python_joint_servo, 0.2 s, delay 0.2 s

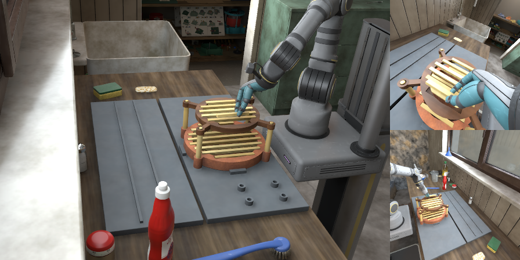R joints -50 -19 -14 133 -37 68 153, 348 86 179, 40 26 -88, 1 -96 -27, 1, tips 14 30 105, 13 51 106, 5 37 56. Torso joints 538. Base. Camera 793 1138 779, -25 -82 -51, -97 25 6
arm.servo_j([-0.879, -0.331, -0.236, 2.324, -0.641, 1.193, 2.666])
arm.gripper.move(0.001)
arm.move_thumb(0.014, 0.030, 0.105)
arm.move_index(0.013, 0.051, 0.106)
arm.move_middle(0.005, 0.037, 0.056)
torso.move(0.538)
base.move(0.000, 0.000, 0.000)

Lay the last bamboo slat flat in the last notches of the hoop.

arm.servo_j([-0.885, -0.326, -0.219, 2.356, -0.634, 1.167, 2.701])
arm.gripper.move(0.000)
arm.move_thumb(0.014, 0.037, 0.103)
arm.move_index(0.014, 0.044, 0.103)
